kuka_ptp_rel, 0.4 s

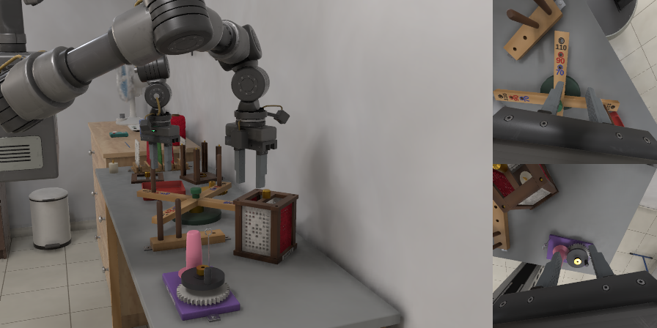R joints 122 38 -123 102 -73 21 122, 527 -323 250, 0 0 -100, 46 -89 0, 48. L joints 113 18 -112 127 -66 9 56, 411 130 190, 0 0 -100, -63 77 0, 40. Torso joints 767. Base. Camera 158 -1359 541, 32 92 -23, 94 -33 0

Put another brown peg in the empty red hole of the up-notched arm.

R: PTP_REL {A1 0.09, A2 0.04, A3 0.04, A4 0.17, A5 -0.04, A6 -0.01, A7 0.12}
L: PTP_REL {A1 -2.39, A2 -14.65, A3 0.98, A4 -11.78, A5 1.22, A6 1.52, A7 0.65}
